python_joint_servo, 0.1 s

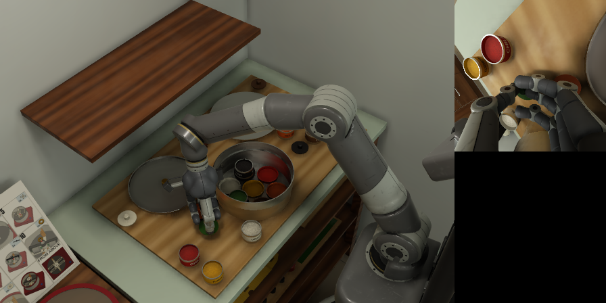R joints -2 29 5 94 -11 82 22, 567 120 59, -22 23 -95, 68 -66 -32, 10, tips 0 -33 181, 30 -16 152, 0 0 169, -30 -16 152. Torso joints 615. Base. Camera 4 872 1321, 37 -58 -73, -86 -50 -4
arm.servo_j([-0.030, 0.502, 0.092, 1.644, -0.187, 1.433, 0.378])
arm.gripper.move(0.010)
arm.move_thumb(0.000, -0.033, 0.181)
arm.move_index(0.030, -0.016, 0.152)
arm.move_middle(0.000, 0.000, 0.169)
arm.move_ring(-0.030, -0.016, 0.152)
torso.move(0.615)
base.move(0.000, 0.000, 0.000)

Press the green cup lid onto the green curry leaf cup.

arm.servo_j([-0.020, 0.455, 0.091, 1.613, -0.231, 1.535, 0.339])
arm.gripper.move(0.000)
arm.move_thumb(0.000, -0.024, 0.179)
arm.move_index(0.030, -0.016, 0.153)
arm.move_middle(0.000, -0.011, 0.162)
